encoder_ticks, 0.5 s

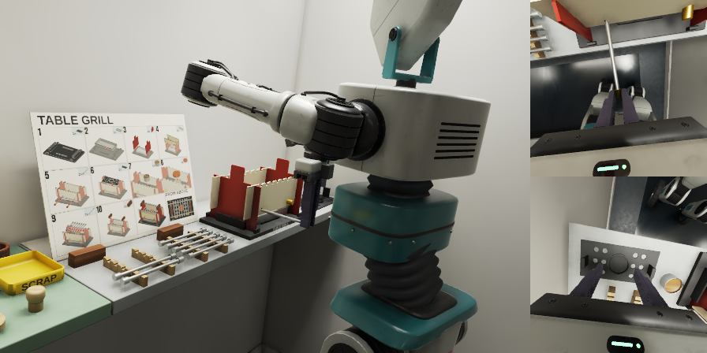R joints 98 45 -105 76 98 -82 12, 548 -317 64, 0 0 -100, -30 95 0, 73. L joints 100 20 -100 133 93 -79 -52, 248 48 70, -1 0 -100, 28 -96 0, 15. Torso joints 391. Base. Camera -436 818 397, 73 -65 -21, -64 -76 12
3161,2563,852,2915,3160,1114,2188,73,3187,2276,914,3565,3111,1153,1459,15,391,0,0,2048

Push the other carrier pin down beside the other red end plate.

3161,2563,852,2915,3160,1114,2188,73,3182,2329,909,3506,3116,1141,1347,0,391,0,0,2048
